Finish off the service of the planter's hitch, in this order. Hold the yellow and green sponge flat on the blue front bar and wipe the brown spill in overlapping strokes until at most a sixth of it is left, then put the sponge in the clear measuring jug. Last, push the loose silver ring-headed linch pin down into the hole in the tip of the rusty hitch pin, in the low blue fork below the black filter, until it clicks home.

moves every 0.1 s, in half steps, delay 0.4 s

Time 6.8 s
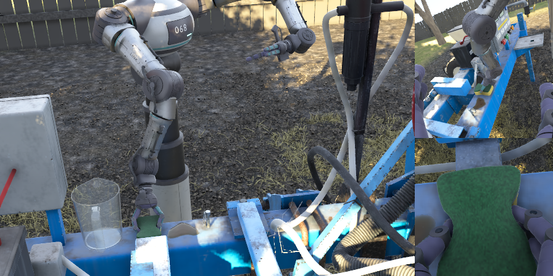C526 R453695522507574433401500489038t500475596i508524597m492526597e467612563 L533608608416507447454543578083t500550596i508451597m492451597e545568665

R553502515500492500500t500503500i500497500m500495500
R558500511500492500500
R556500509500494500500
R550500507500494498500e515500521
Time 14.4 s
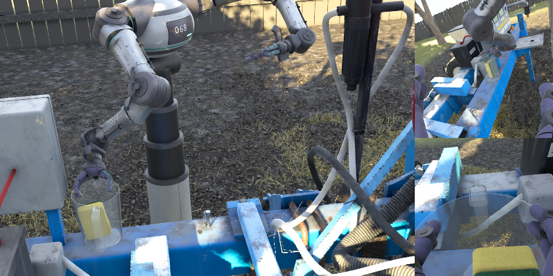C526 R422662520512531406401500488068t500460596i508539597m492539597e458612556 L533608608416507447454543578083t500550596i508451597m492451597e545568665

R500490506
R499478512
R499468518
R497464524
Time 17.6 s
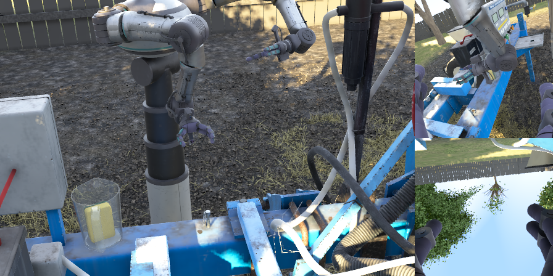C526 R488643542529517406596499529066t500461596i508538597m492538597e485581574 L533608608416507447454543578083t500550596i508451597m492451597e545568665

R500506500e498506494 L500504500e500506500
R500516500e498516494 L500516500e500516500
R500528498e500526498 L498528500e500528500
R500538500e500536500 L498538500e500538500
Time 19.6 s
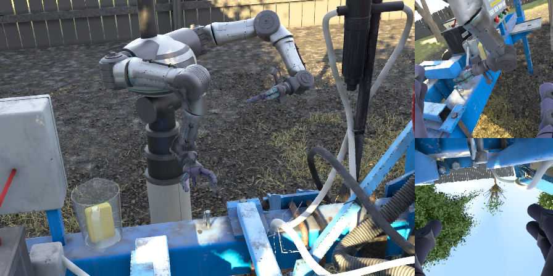C526 R488676542529517406596499529066t500461596i508538597m492538597e485615574 L533642608416507447454542578083t500550596i508451597m492451597e546601664

R498524500e500524500 L500524500e498528504
R500512500 L498512500e500518502
L498504500e500506502
hold
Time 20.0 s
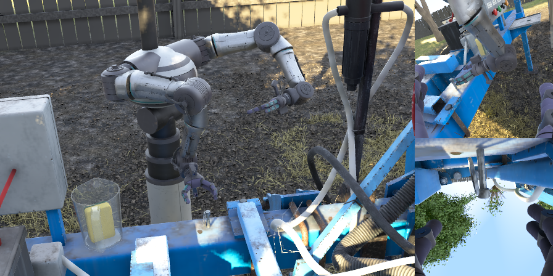C526 R488687542529517406596499529066t500461596i508538597m492538597e485624574 L533652608416507447454542578083t500550596i508451597m492451597e546610664

hold
hold
R500508492498498500500t500501500i500498500m500499500
R503516484496498500500t500505500i500495500m500495500
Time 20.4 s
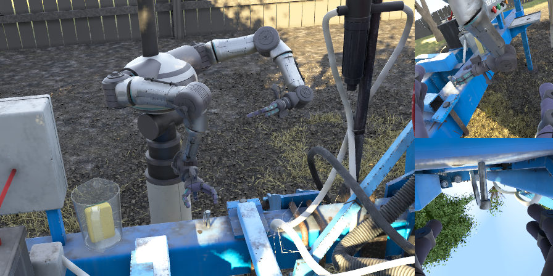C526 R488689542529517406596499529066t500461596i508538597m492538597e485628574 L533654608416507447454543578083t500550596i508451597m492451597e545614665

R505520478496500500500t500508500i500492500m500492500
R505520476496500500500t500510500i500489500m500489500
R507516472494500498500t500509500i500488500m500489500
R507514472494500498500i500495500m500494500
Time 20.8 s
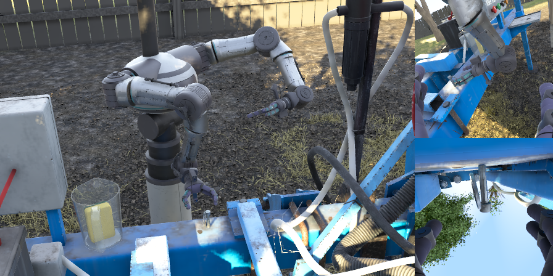C526 R488690541529516406595500530065t500461596i508537597m492538597e485628574 L533655608416507447454543578083t500550596i508451597m492451597e545614665

R507512474496498500500t500505500i500495500m500495500
R509508478496498500500t500502500i500499500m500499500
R507504482494500498500i500493499m500493499
R505502486494500498500t500501500i500499500m500499500
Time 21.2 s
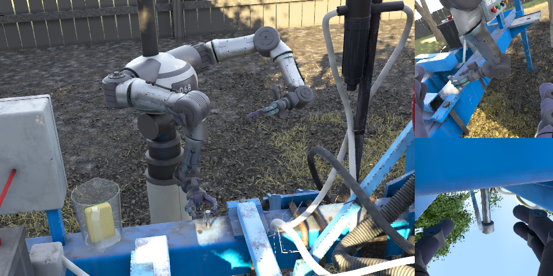C526 R489693536529512405596500530046t500471596i508527597m492528597e484633572 L533655608416507447454543578083t500550596i508451597m492451597e545614665

Rt500503500i500499500m500498500
Rt500509498i500495499m500495499
R500500500t500502500i500501500m500501500
Ri500501500m500501500
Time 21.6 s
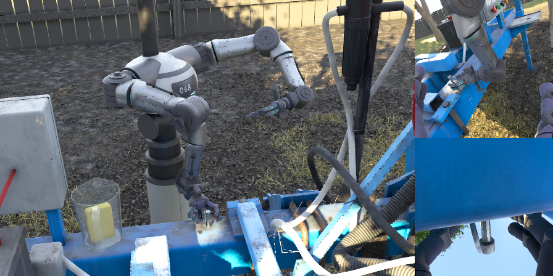C526 R491695531530508405595500530037t500474596i508522597m492522597e483636571 L533655608416507447454543578083t500550596i508451597m492451597e545614665

Rt500500501i500499501m500499501
Rt500505500i500495500m500495500
Ri500495500
Rt500506500i500495500m500495500
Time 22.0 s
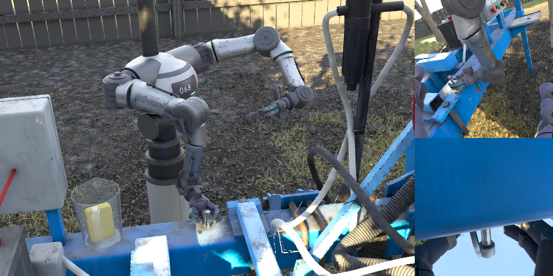C526 R491695530530507405595500530029t500480595i508520596m492520596e482637571 L533655608416507447454543578083t500550596i508451597m492451597e545614665

Rt500505500i500495500m500495500
Rt500505500i500495500m500495500
Rt500505500i500495500m500495500
Rt500505500i500495500m500495500
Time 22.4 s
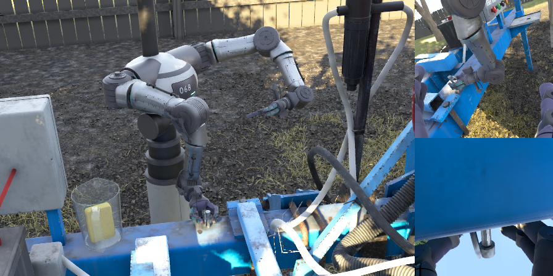C526 R491695530530507405595500530024t500483596i508517597m492517597e482637571 L533655608416507447454543578083t500550596i508451597m492451597e545614665

Rt500505500i500495500m500495500
Rt500505500i500495500m500495500
Rt500505500i500495500m500495500
Rt500501500i500498500m500494500
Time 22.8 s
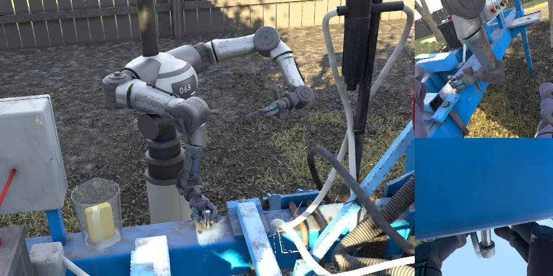C526 R491695530530507405595500530012t500488596i508512597m492512597e482637571 L533655608416507447454543578083t500550596i508451597m492451597e545614665

Rt500505497i500496498m500497498
Rm500497498
Rt500508497i500495498m500496498
Rt500507498
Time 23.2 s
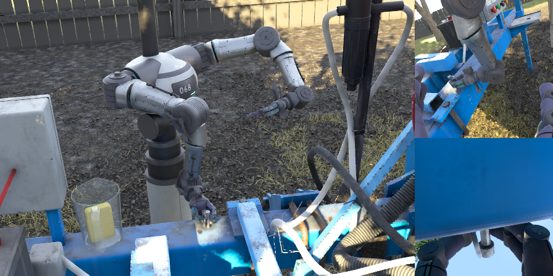C526 R491695530530507405595500530006t500492597i508508597m492508597e482637571 L533655608416507447454543578083t500550596i508451597m492451597e545614665

hold
hold
hold
hold
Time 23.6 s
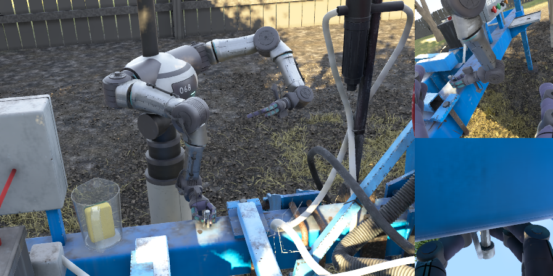C526 R491695530530507405595500530004t500493596i508508597m492508597e482637571 L533655608416507447454543578083t500550596i508451597m492451597e545614665

hold
R500502502
Ri500494498m500494498
hold
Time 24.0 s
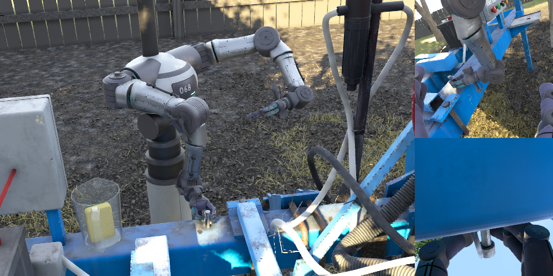C526 R491695530530507405595500530004t500493597i508508597m492508597e482637571 L533655608416507447454543578083t500550596i508451597m492451597e545614665

hold
R500492502 L498500500504498502500t500496500i500504500m500504500
R500482502 L498502500508496502500t500493500i500507500m500507500
R504472504500498500500 L498504498508496502500t500490500i500510500m500510500
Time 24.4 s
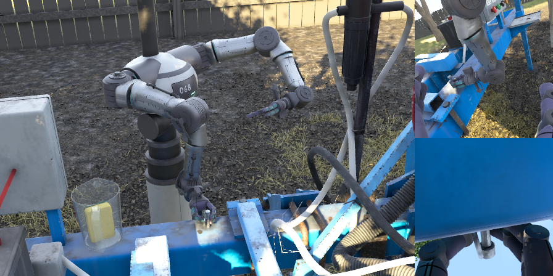C526 R491696530530507405595500530004t500493597i508508597m492508597e482637571 L533655608416507447454543578083t500550596i508451597m492451597e545614665

R506466508500494500500 L496504498508496502500t500489500i500510500m500510500
R509460516500478500500 L494506496510496503500t500491500i500511500m500511500
R515454523500462500500e504460502 L494506496510494503500t500493500i500511500m500511500
R522452531500454500500e498460496 L492506496508494502500t500494500i500511500m500511500e500498500
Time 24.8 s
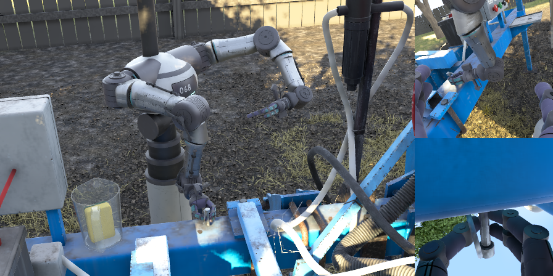C526 R491694531530507405595500530004t500493597i508508597m492508597e483635571 L532655608416508446453540579081t500546596i508454597m492454597e545614665

R526454537500452500500e502462504 L492508496508496504500t500495500i500510500m500510500e498498496
R530460544500452500500e502468508 L494508496510496505500t500494500i500505500m500505500
R532468548500452500500e496474498 L494508494510496503500t500493500i500504500m500504500
R531472552500452500500e492476492 L492508494510496503500t500498500i500501500m500501500
